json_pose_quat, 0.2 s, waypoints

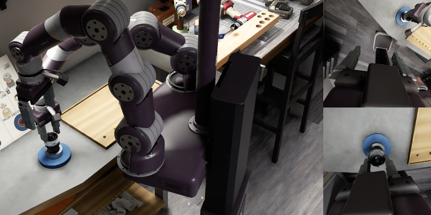R 498 1 119, -1 0 -100, -33 -94 0, 45. L 371 185 399, 0 0 -100, 0 -100 0, 94. Base. Camera -344 1052 1309, 28 -71 -64, -93 -36 -1
{"right": {"position": [0.498, 0.001, 0.119], "rotation": [0.001, 0.986, -0.167, -0.004], "gripper": 0.045}, "left": {"position": [0.371, 0.185, 0.399], "rotation": [0.001, 1.000, 0.000, 0.000], "gripper": 0.094}, "base": [0.000, 0.000, 0.000]}

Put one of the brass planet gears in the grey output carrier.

{"right": {"position": [0.496, -0.002, 0.134]}, "left": {"rotation": [0.000, 1.000, 0.000, 0.000]}}
